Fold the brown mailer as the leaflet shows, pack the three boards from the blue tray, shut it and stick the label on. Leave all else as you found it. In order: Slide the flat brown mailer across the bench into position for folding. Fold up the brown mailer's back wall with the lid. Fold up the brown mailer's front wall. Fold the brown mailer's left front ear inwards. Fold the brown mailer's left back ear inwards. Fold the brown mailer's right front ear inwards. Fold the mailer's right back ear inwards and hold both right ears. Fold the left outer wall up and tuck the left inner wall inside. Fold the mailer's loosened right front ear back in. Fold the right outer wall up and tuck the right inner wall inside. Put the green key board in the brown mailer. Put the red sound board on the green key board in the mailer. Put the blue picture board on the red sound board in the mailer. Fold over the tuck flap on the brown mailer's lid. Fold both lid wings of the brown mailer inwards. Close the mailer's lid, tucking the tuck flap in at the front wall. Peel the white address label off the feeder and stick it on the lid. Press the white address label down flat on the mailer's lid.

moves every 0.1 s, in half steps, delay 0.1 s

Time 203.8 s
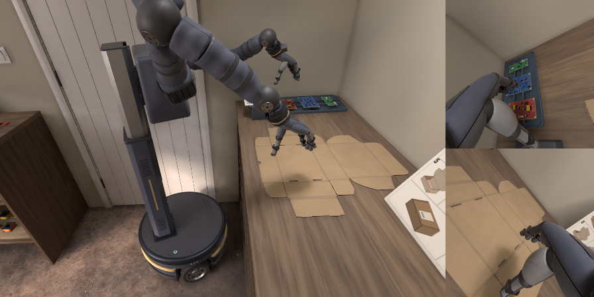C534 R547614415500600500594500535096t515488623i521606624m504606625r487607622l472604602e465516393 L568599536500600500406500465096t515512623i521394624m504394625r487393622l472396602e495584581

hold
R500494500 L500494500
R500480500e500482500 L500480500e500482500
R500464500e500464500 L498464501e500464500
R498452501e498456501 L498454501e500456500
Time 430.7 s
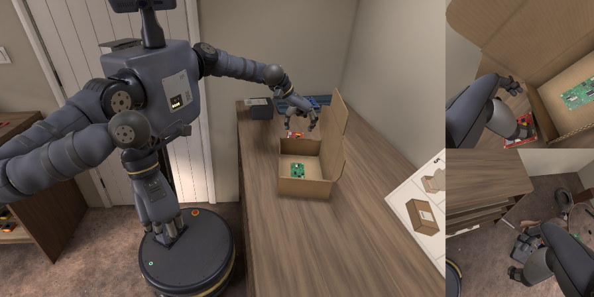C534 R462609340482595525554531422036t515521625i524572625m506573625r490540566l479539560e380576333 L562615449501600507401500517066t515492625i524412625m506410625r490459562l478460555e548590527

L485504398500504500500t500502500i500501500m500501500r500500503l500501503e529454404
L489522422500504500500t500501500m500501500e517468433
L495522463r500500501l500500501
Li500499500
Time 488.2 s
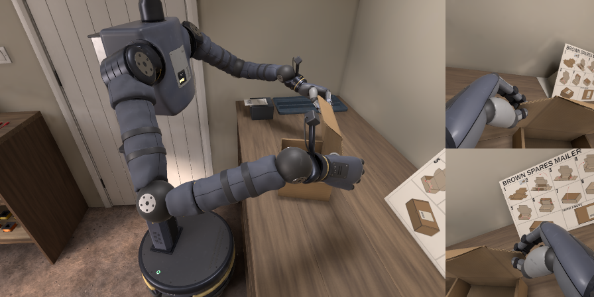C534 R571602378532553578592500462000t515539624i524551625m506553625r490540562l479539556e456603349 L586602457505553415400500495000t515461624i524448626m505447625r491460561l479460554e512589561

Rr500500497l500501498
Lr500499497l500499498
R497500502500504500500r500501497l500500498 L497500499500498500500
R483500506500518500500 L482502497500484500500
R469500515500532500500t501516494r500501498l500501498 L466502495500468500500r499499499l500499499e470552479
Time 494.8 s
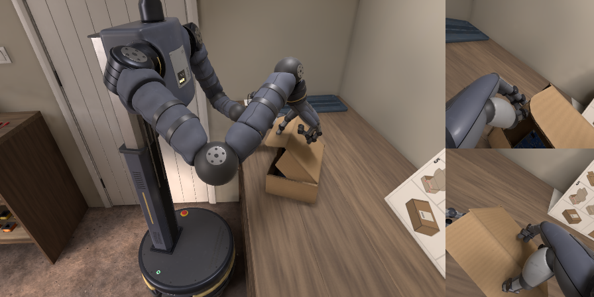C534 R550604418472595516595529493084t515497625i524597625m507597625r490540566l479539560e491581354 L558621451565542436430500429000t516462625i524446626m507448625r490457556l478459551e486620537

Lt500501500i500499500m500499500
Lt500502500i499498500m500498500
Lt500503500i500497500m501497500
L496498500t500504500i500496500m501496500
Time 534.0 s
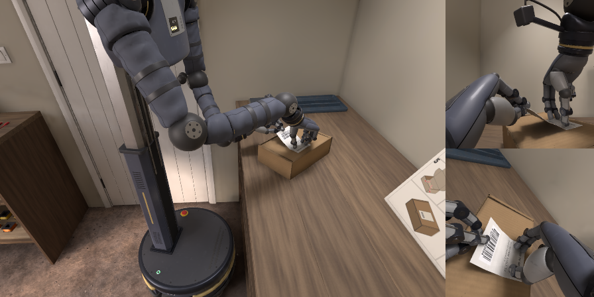C534 R562625439501600507587495549029t515525625i524569626m506569625r490540566l479539559e474575379 L547618454593532482463584460000t515456624i526452625m506450625r490457556l478458551e465588518

Lt500503499i501494501m500496499
Rm501500500 Lt500509500i501489500m500492500r500501502l500501501
Lt499516500i500488499m500489500r500502505l500501503
Lt500517501m500491501r500501504l500501503
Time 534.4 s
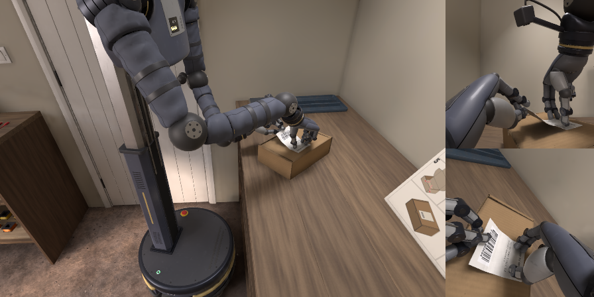C534 R562625439501600507587495549029t514524625i524569626m506569625r490540566l479539559e474575379 L547618454593532482463584460003t515462623i526445626m506443624r490457557l478459552e465588518

Rt502501500m500500501 Lt501514501i498494500r500503504l501502506
Lt501510501m500498501r500502504l500500503
Lt502508501i498499500l500500503
Lr500500502l500500502
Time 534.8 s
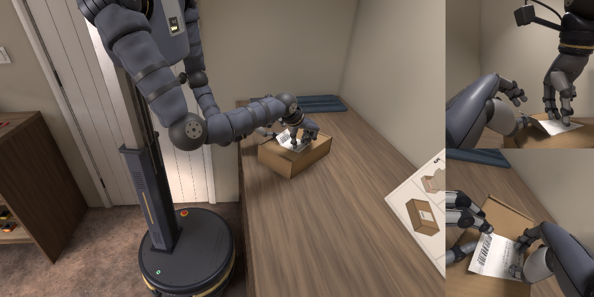C534 R562625439501600507587495549029t514524625i524569626m507568625r490540566l479539559e474575379 L547618455593532482463584460022t513473623i525436626m507437625r490460562l479461557e465588518

Rt502501499 Lt503506501r500500502l501501503
Lt503505501l500500501
Rt502501499 Lt504504501r500499501l500500501
L494500502r500499501
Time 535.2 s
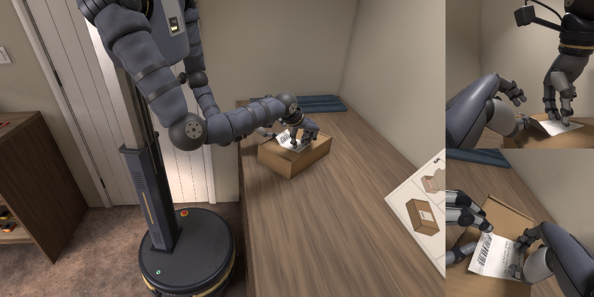C534 R562625439501600507587495549028t515525624i524569626m507568625r490540566l479539559e474575379 L547618455593532482463584460024t514475624i524436625m507436625r490461565l478461559e465588518

Rm499501500 L484498512t504503501
L479496523t503501501
R498506497500502500500t500501501 L477494531t502497500e488498538
R498506497500506500500t499499501i500499500 L493492545t499493500
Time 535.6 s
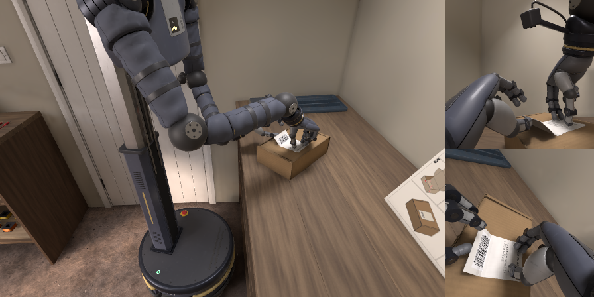C534 R562625439501600507587495549028t517525623i524569626m506569625r490540566l479539559e474575379 L544618457593532482463584460028t517479625i524436625m507436625r490460566l478461560e463588522

R498506497500506500500t499503500i500497499m500497499r500500498l500500499 L517490565t498493500
R499508498500506500500t498498501i500500499m501500500r499500500l500500501 L536488576
R499508498498506501500i500501500l500500501 L545486578
Rt498497501r500500501l500500501 L547486579t499499499e521480563
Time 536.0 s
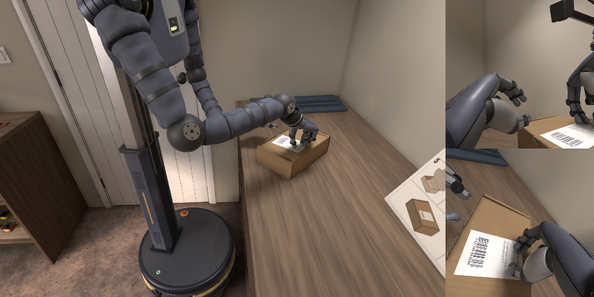C534 R561625438502600507589495545025t516527624i524567625m506568625r490540566l479539559e472576380 L548615472593532481463584460020t515471625i524436625m507436625r490460566l478461560e463585537

R498508497t498497500 L547486579
Rt498496500 L547486579
L546486577
Rt497495501 L535488559
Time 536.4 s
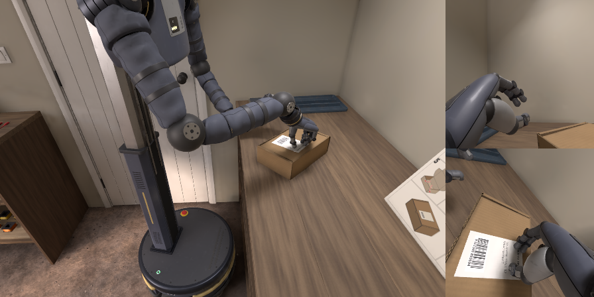C534 R561625438502600507590496544026t516527624i524569625m507569625r490540566l479539560e472576380 L557612488593532481463584460019t515470624i524436625m507436625r490460566l478461560e466582547

L515494528
L503498505500500500500
Rt497495501 L501500497
hold
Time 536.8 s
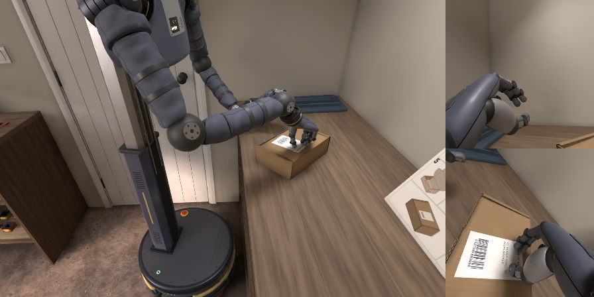C534 R561625439502600507590495544027t515527624i524569625m507569625r490540566l479539560e472576380 L561611496593532481463584460019t515470624i524436625m507436625r490460566l478461560e468579552

Rt497494501
R500508496500500500500
Rt497493501
hold
hold
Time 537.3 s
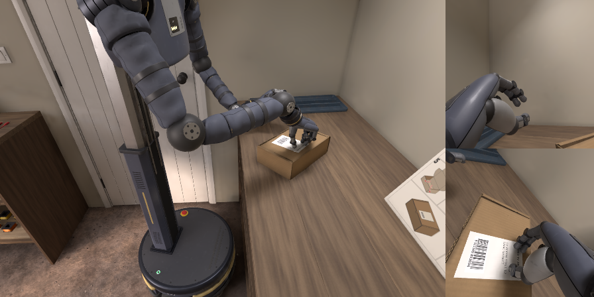C534 R561625439502600507590495544028t515526624i524569625m507569625r490540566l479539560e472576380 L561611496593532481463584460019t515470624i524436625m507436625r490460566l478461560e468579552

R496494498
R493484500 L502502499
R483484518500494500500t500499500
R472496534500488500500t502504500
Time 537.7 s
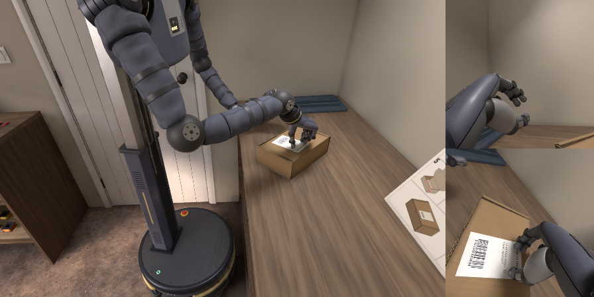C534 R560623440501600507589496546033t513520625i524569625m507569625r490540566l479539560e472576380 L562611495593532481463584460019t515470624i524436625m507436625r490460566l478461560e468579552

R477512531t502504499
R491522515500496500500
R498518504t501502500
R499504498
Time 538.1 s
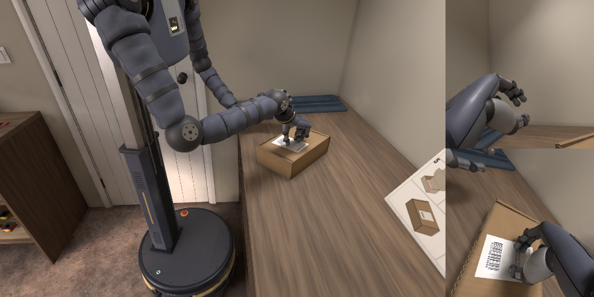C534 R557625444501600507587495550030t514524624i524569625m507569625r490540566l479539560e471577381 L561611496593532481463584460019t515470624i524436625m507436625r490460566l478461560e468579552

R497494499
R495484503
R485482517
R474494526
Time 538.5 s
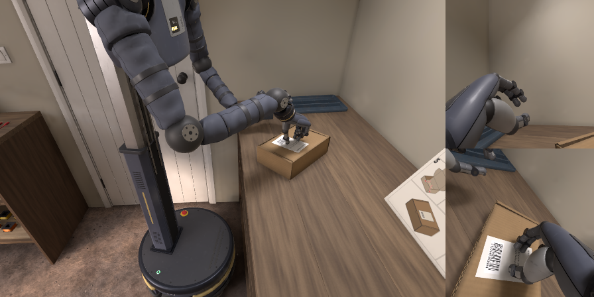C534 R556623445501600507587496550028t515525625i524569625m507569625r490540566l479539560e471577381 L562611495593532481463584460019t515470624i524436625m507436625r490460566l478461560e468579552

R476512522
R490524511
R498520504
R500506500 L502500499
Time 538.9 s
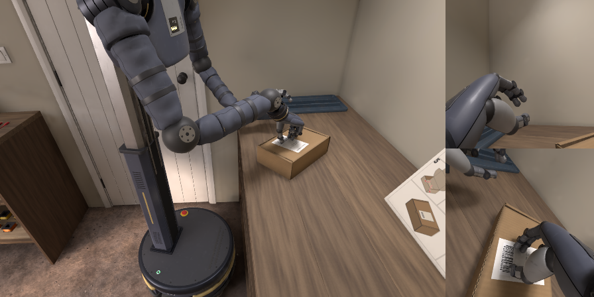C534 R552625449501600507587496550029t515525625i524569625m507569625r490540566l479539560e468579383 L561611496593532481463584460019t515470624i524436625m507436625r490460566l478461560e468579552

R499494498
R497482502
R485482517
R472494527
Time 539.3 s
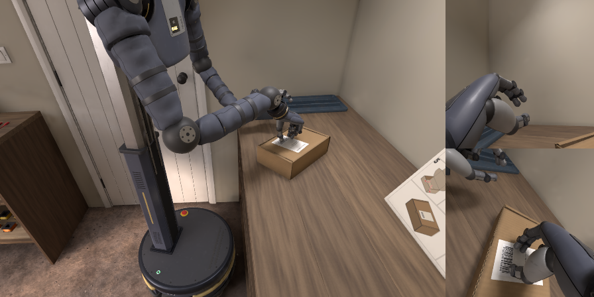C534 R551623449501600507587496550028t515525625i524569625m507569625r490540566l479539560e468579383 L562611495593532481463584460019t515470624i524436625m507436625r490460566l478461560e468579552

R476514522
R490524511
R498518504
hold
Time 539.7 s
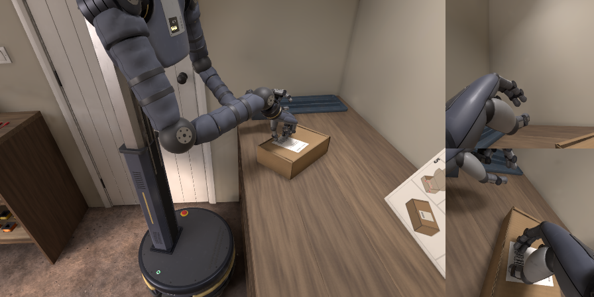C534 R547625453501600507587496550029t515525625i524569625m507569625r490540566l479539560e465581385 L561611495593532481463584460019t515470624i524436625m507436625r490460566l478461560e468579552

hold
R499482498t500492499i500508500m500508500 L503502501t500509500i500492500m500491500
R494458494t501481499i500516500m500516500 Lt500517500i500483500m500483500
R476446477502500499500t500478499i500520500m500520500 Lt500524500i500478500m500478500
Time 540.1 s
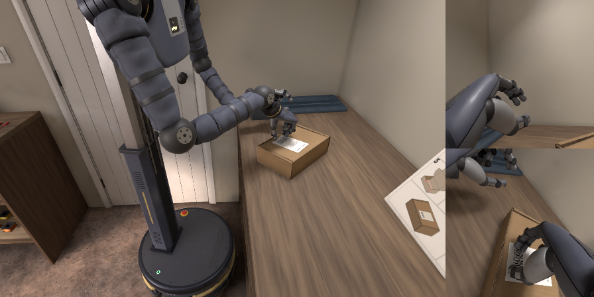C534 R547623453501600507587496550037t515521624i524573626m507573625r490540566l479539560e465581385 L562611496593532481463584460028t515475624i524431625m507431626r490460566l478461560e468579552

R453450459t500485500 L500500500t500519500i500482500m500481500
R434458445
R427464440e446488430
R426468438i500501500
